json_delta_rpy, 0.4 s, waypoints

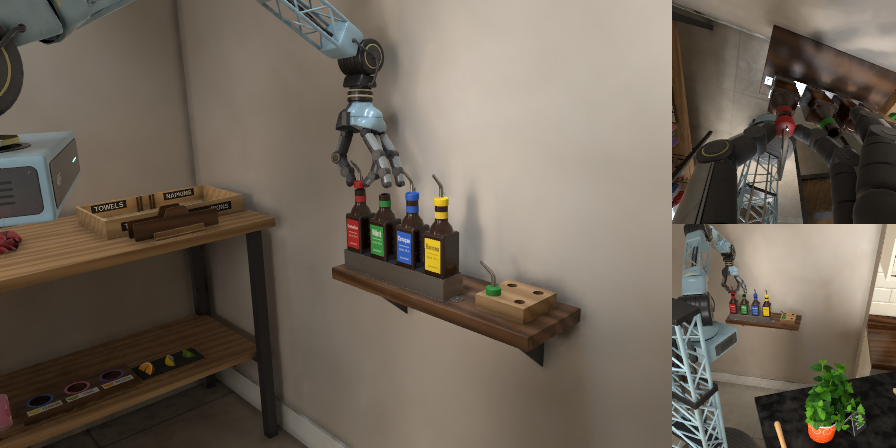R 761 419 1048, -10 -11 -99, 58 -81 3, 21, tips 0 -22 175, 30 94 176, 0 22 177, -30 95 176. Base. Camera 282 -869 1301, 30 92 -26, 95 -32 -5

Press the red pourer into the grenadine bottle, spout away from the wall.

{"arm": {"position": {"x": -1.2, "y": -0.8, "z": -20.2}, "rotation": {"roll": 0.0, "pitch": -0.1, "yaw": 0.0}, "grip": 0.04, "thumb": {"thumb_x": 0.0, "thumb_y": 31.0, "thumb_z": -15.0}, "index": {"index_x": 0.0, "index_y": -0.3, "index_z": 0.1}, "middle": {"middle_x": 0.0, "middle_y": -52.0, "middle_z": -32.0}, "ring": {"ring_x": 0.0, "ring_y": -0.3, "ring_z": 0.1}}}
